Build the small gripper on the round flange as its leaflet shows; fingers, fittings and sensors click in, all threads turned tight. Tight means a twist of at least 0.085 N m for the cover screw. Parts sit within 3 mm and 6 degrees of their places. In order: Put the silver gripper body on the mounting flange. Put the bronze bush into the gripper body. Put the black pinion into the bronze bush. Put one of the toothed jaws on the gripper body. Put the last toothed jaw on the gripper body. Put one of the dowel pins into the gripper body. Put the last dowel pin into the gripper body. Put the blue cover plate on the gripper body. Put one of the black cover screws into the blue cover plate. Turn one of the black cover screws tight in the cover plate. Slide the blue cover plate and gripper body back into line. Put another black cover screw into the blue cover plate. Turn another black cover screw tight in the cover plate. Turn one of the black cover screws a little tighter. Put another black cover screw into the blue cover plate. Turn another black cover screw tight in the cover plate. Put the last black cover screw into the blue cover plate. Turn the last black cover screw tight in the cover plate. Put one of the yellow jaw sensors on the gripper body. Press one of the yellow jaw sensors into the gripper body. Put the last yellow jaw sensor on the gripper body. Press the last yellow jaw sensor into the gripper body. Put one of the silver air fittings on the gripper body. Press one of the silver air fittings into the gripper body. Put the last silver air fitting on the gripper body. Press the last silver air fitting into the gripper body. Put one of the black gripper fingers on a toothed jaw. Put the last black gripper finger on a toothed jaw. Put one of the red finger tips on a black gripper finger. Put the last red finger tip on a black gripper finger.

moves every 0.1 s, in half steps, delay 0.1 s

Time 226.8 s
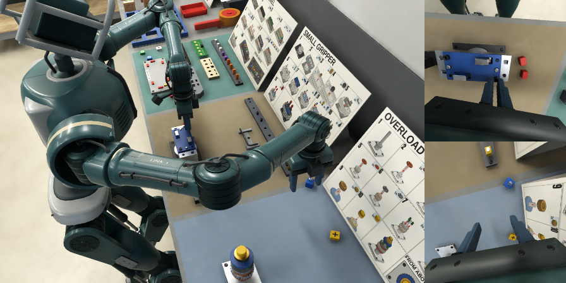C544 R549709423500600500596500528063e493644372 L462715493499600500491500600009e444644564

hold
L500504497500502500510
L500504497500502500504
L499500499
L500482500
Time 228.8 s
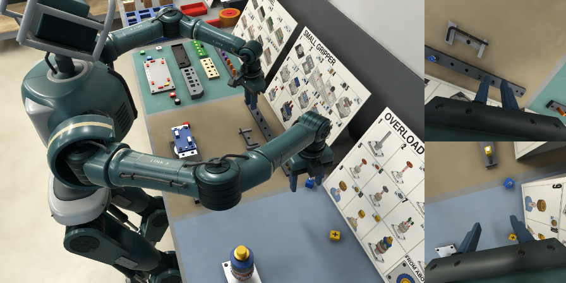C544 R549709423500600500596500528063e493644372 L520720523500600499451501587024e453651554

L525518510
hold
hold
hold
L499516501
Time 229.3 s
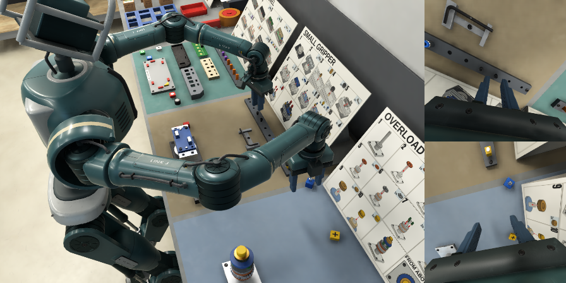C544 R549709423500600500596500528063e493644372 L524722524501600500449501586024e455653551

L500530503
L500534503
L500526500
L499516499
hold
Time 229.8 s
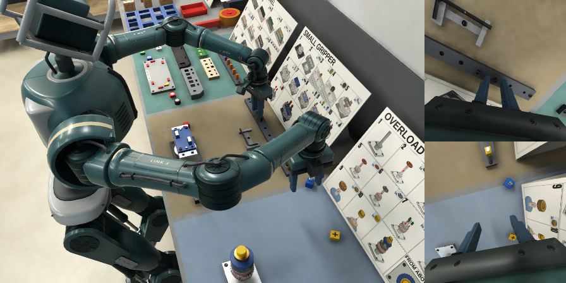C544 R549709423500600500596500528063e493644372 L523729524501600500449500586024e455656551

L501502499
L501500499499500499476
L500500500
hold
hold
